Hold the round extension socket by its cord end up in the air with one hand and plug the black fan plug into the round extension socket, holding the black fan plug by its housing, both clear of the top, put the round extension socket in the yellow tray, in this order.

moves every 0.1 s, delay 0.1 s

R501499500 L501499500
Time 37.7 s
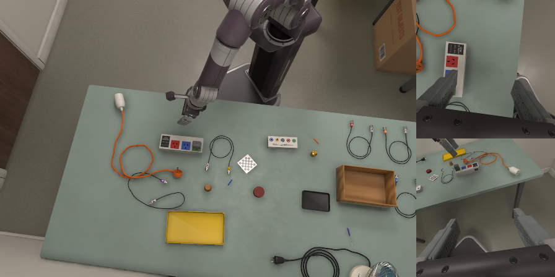C571 R472724487481558421403501524094e489622529 L475745362464592514520493598094e524636383

B502501503
B506505511
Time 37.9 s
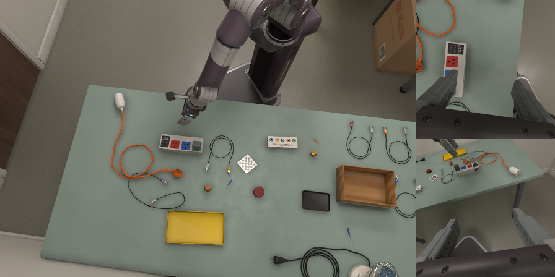C571 R472724487482558421403501524094e489622529 L475745362464592514520493598094e524636383

B512511522
R500500498 B518516533
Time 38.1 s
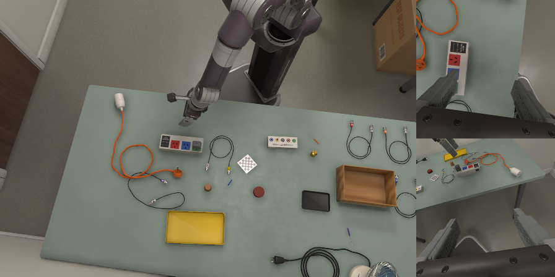C571 R471724484483558420402501522094e488622527 L477744359464592513518493598094e525636381

B524521544
B528527554
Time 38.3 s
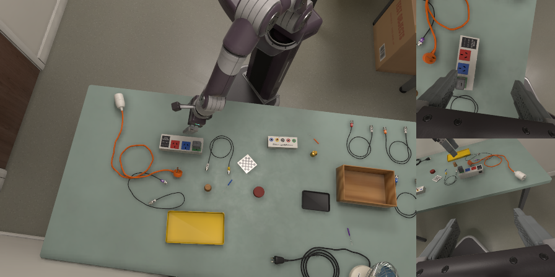C571 R468724475487558419401501516094e484622520 L481744349463592511512493599094e527636376

B532531561
B536534569
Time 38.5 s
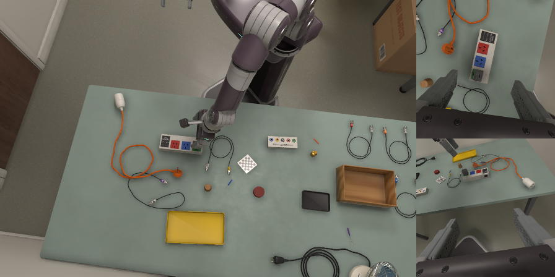C571 R465724459494558419400502508094e478622507 L489745335462592508504493600094e532636367

B539537575
B541540580
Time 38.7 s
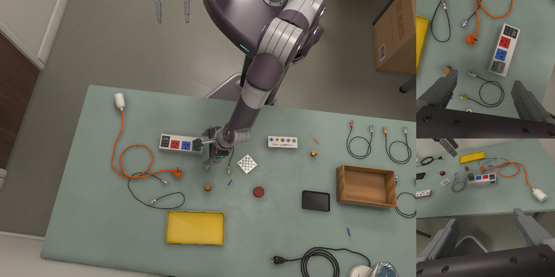C571 R464724440503558419400502498094e472622490 L500745319462592504494493600094e539636355

B542541580
B543542582
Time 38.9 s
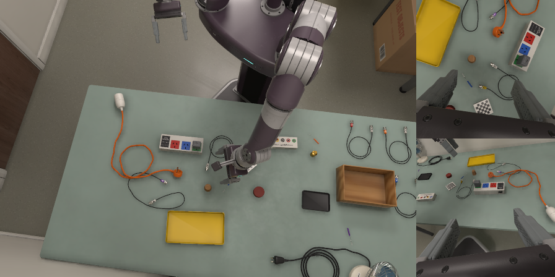C571 R464724418512558420401502486094e466622469 L514745302461592499482493598094e549636343

B541541581
B540540580
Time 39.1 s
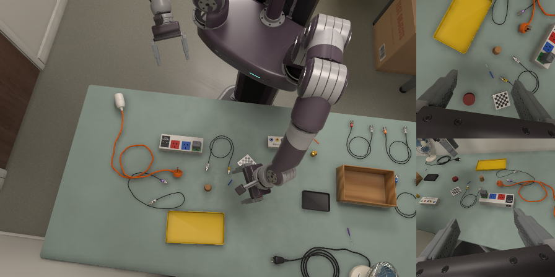C571 R467724395522558422403502474094e463622446 L531745286462592495471493595094e560636331

B538537574
B536535569
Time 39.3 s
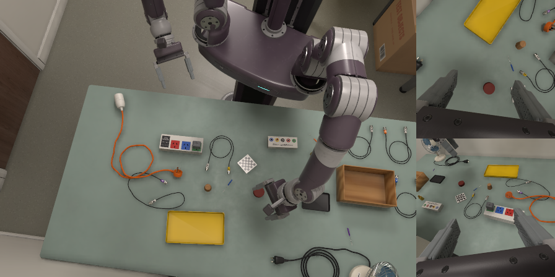C571 R473724374531558425407502463094e463622424 L549745274462592491460493591094e573635322

B533531561
B529526553
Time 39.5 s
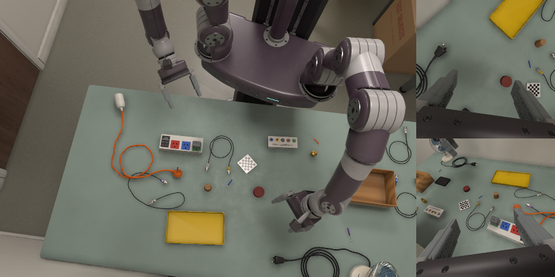C571 R480724357538558428411501454094e465622405 L565745264463592487451493587094e585635314

B523522544
B518517534
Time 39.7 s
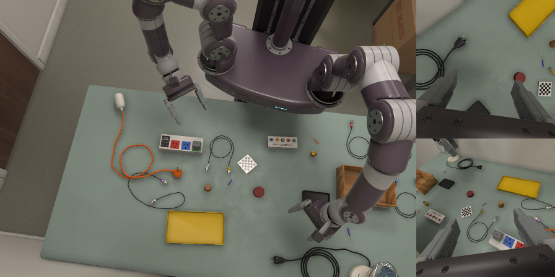C571 R486724344543558431415501448094e468622390 L578745258464592484445493583094e595635309

B512511523
B506505511
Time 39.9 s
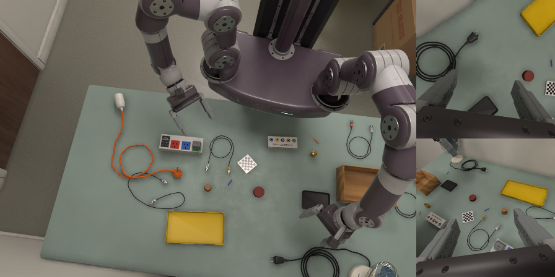C571 R491724337546558433417501444094e471622380 L586745255465592483441493580094e602635307

hold
hold
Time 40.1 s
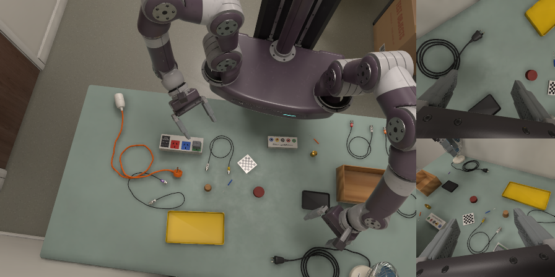C571 R492724335547558434418501443094e472622377 L589745254465592482440493580094e605635306

hold
L500500500
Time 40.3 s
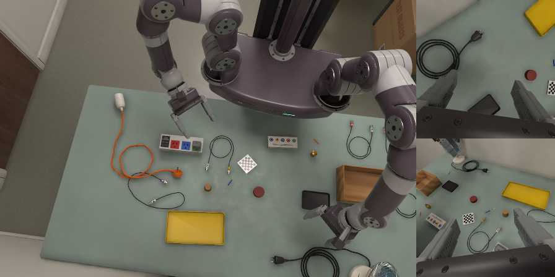C571 R492724336547558433418501443094e472622377 L588745255466592482440493580094e605635306

hold
hold
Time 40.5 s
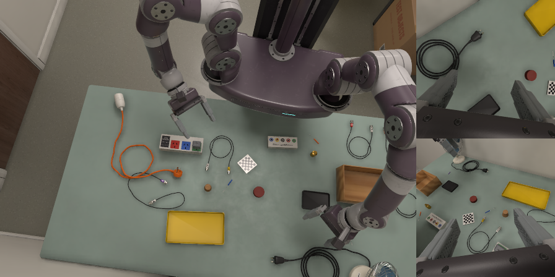C571 R492724336547558434418501443094e472622377 L588745255466592482440493580094e604636305

hold
R500501503500498501500 L500499501
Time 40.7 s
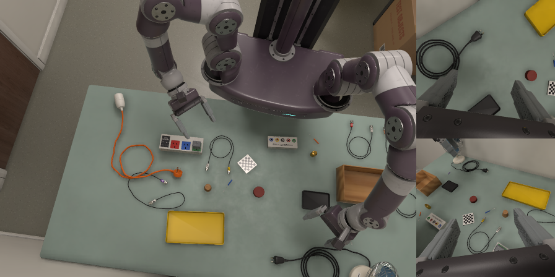C571 R492724335547558434418501443094e472622377 L588745255466592482440493580094e604636305

R500502505499495502500 L500500500
R499505508499490504500 L499500499499501500500
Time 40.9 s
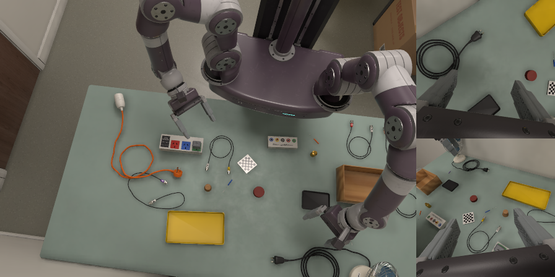C571 R492725336548559435419501442094e472622376 L588745255466592482440493580094e604636305

R498507511499486505500 L499501498499502500500
R498509514499483506500 L499501497499503500500
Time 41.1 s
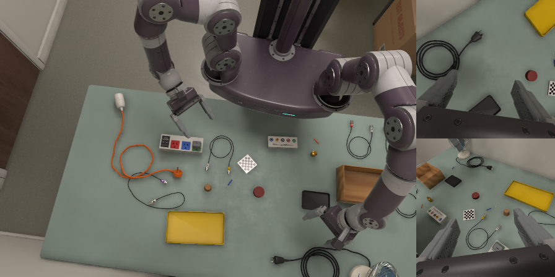C571 R491726338551560438424498435094e471623376 L588745254465592482441494580094e604636305

R497511515499482506500 L498502496499503500500
R496512516499481507500 L497502495499503500500
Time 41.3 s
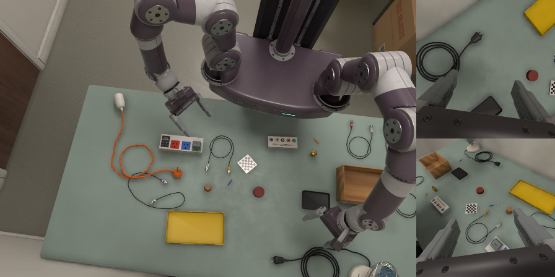C571 R491728341556561444433494426094e469624376 L587746253465592482443494582094e604637304

R494512517499481507500 L497503494499504501500
R493512518499481507500 L497504494498504501500
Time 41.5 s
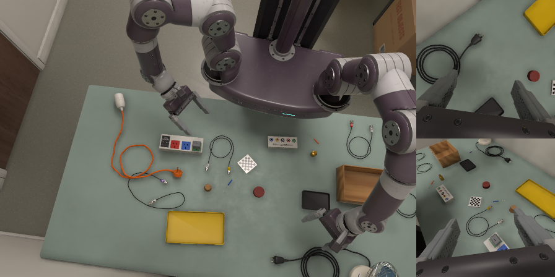C571 R490731344560564452444490418094e466626375 L586746252465592483445494583094e604638304

R492513518498482507500 L497504492497505501500
R490513519498481507500 L496505492498505500500
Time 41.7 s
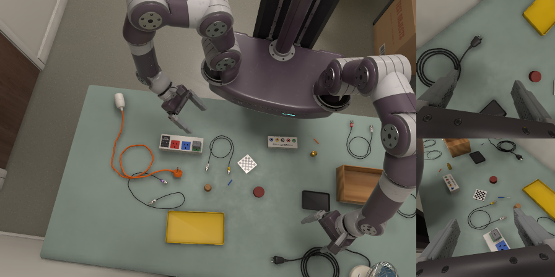C571 R488733347563566459456487411094e464627375 L586747250463591482447495585094e604639302

R488513519499481507500 L495506491498506500500
R487514519499481507500 L495506491497506501500
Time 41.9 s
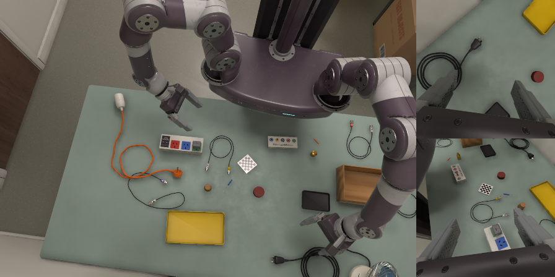C571 R486736351565569467470483406094e462629374 L585749248463591483451496587094e604641301

R486514519499481506500 L495506492497506501500
R485513520499481506500 L496506492497505501500
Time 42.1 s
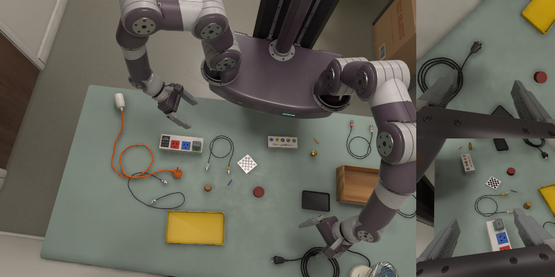C571 R483739355565571475483481403094e460630374 L584750246461591483455498589094e603643299

R484513520499481507500 L496506492497506500500
R482514519499481507500 L495506493497506500500
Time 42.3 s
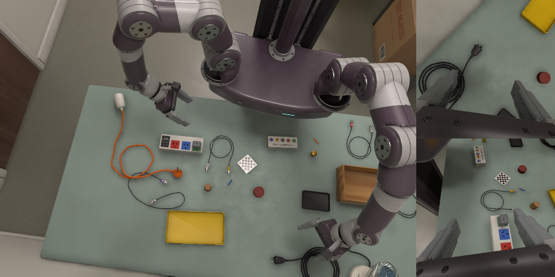C571 R479742359565574483498480402094e458632373 L583752244460590483459499591094e603646298

R481514518499481506500 L495506493497506501500
R479514518499480506500 L495507492497506501500
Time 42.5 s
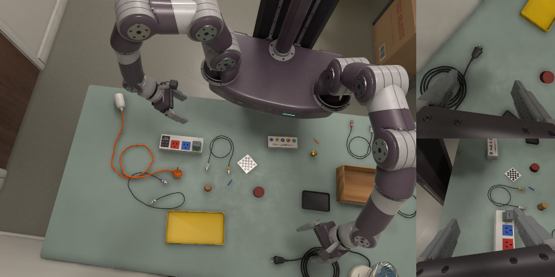C571 R475745363563577491512479403094e457634373 L581753243460590483463501593094e603648297

R478513518499480506500 L495507493498506501500
R476513518500481506500 L495507493497505501500
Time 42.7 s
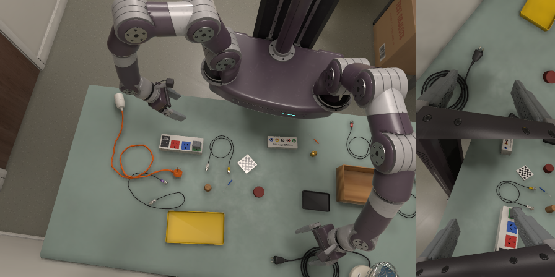C571 R471748367561579500527479406094e455636372 L580755241458589483467502595094e603650296

R476513518500481506500 L495506493497505500500
R475513517499480506500 L495507494497506500500
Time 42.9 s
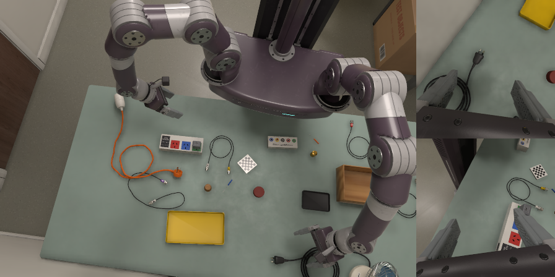C571 R465751370557582507540480411094e453638371 L579757239457589483471504596094e602652294

R473513516499480505500 L495506494497506501500
R472512515500480505500 L495507494497506501500
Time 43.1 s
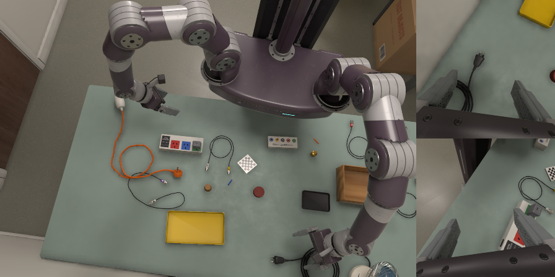C571 R460754374553584514553480418094e451640371 L578758238456589484476506597094e602655293

R472512514500481505500 L495507494497506501500
R471511513500481505500 L495507494497506501500
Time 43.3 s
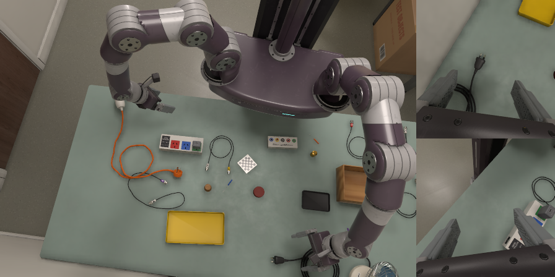C571 R454757377548585521565482426094e450642370 L577760236455588484480507598094e602657292

R470511513500480505500 L495507495497505501500
R469511512500480505500 L495507495497505500500
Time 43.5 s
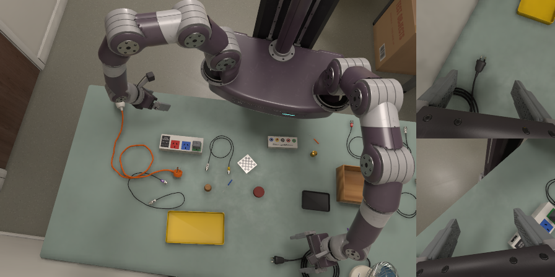C571 R448759379542587527575484436094e448644370 L575762235454587484484509598094e601660291

R469510511500480505500 L495507495497506500500
R468509509501480505500 L495507495497506501500
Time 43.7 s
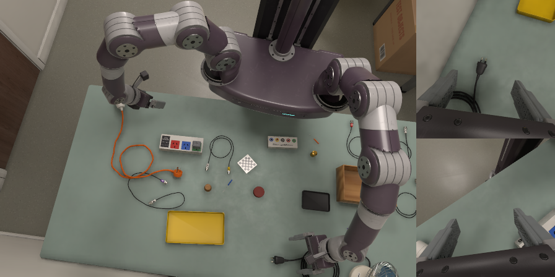C571 R441762382535588532584486447094e447646369 L574763234454587485488511599094e601662290

R467509508501480505500 L495507496497505501500
R467509507501480505500 L495507497497505501500
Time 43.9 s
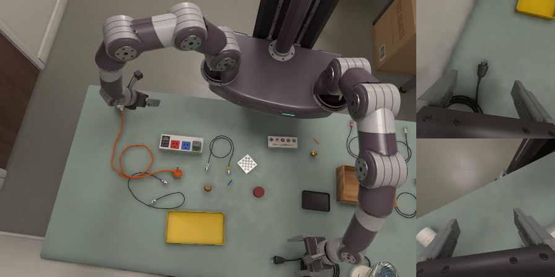C571 R434764384527589538591489460094e446649369 L573765233452587485493513599094e600665290

R467508507501480504500 L496506497497505501500
R467507506502480504500 L497506497497504501500
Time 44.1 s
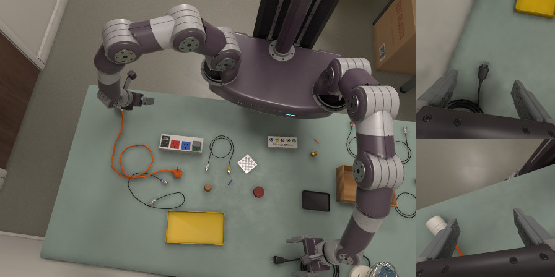C571 R427766385519589541596492474094e444651368 L572767232451586485496515599094e600667289

R467507504502480504500 L497505497498504500500
R467507502502480504500 L497504498498503500500
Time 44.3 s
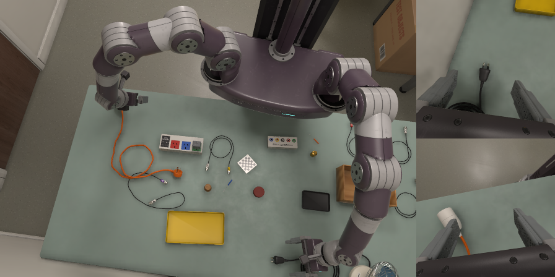C571 R420768386511589545599494488094e443653368 L571768231450586485499517599094e600669288

R466506502502480504500 L498503499498503501500
R468505501502481504500 L498503500
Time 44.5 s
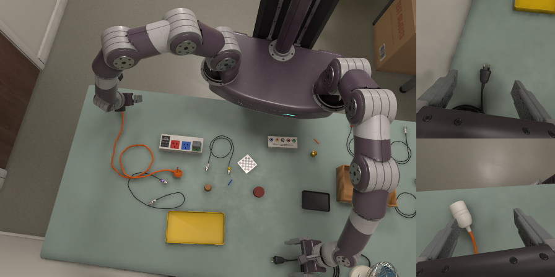C571 R413769386502588547600496502094e442656367 L570769230450585485501518598094e599670288

R472504500502483503500 L499502500499502500500
R480502500502488503500
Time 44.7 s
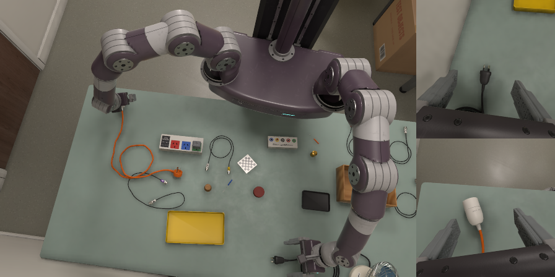C571 R406770387494587548599498515094e441658367 L569770230450585485503519598094e599672288

R488501500501493502500 L501500500
R494500500500496501500
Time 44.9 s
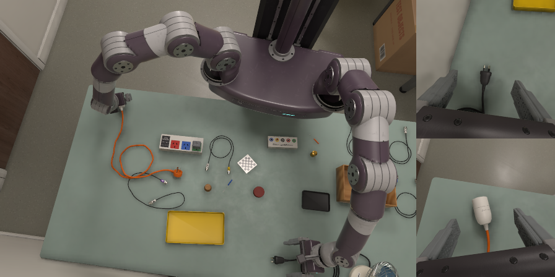C571 R402771386489587549597499523094e441660367 L569770230450585486504519598094e599672288

hold
hold
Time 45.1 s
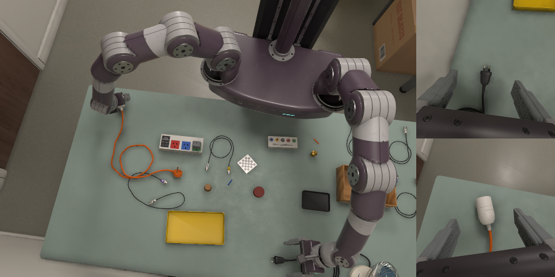C571 R401771386488587548597499525094e440661367 L569770230450585486504519598094e599672288

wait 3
R502498501 L502499501
hold
